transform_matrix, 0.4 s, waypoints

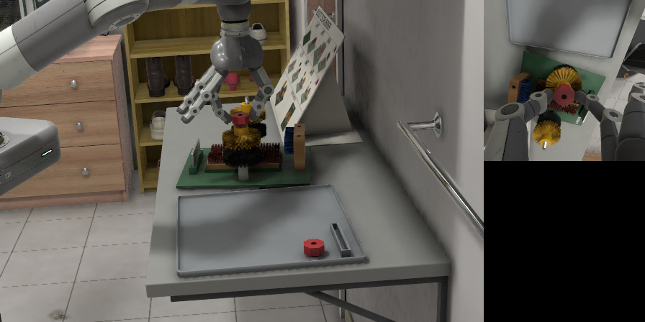R 459 408 169, 0 0 -100, -85 -53 0, 37, tips 0 -32 176, 30 122 160, 0 29 179, -30 124 157. Camera 1124 -1166 690, -37 86 -35, 93 37 -5
matrix: 0.528 -0.849 -0.004 0.459 -0.849 -0.528 0.000 0.408 -0.002 0.003 -1.000 0.169; gripper: 0.037; thumb: 0.000 -0.032 0.176; index: 0.030 0.122 0.160; middle: 0.000 0.029 0.179; ring: -0.030 0.124 0.157

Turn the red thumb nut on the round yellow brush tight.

matrix: 0.321 -0.947 0.006 0.459 -0.947 -0.321 -0.001 0.408 0.003 -0.005 -1.000 0.168; gripper: 0.018; thumb: 0.000 -0.021 0.173; middle: 0.000 0.011 0.173; ring: -0.030 0.120 0.161
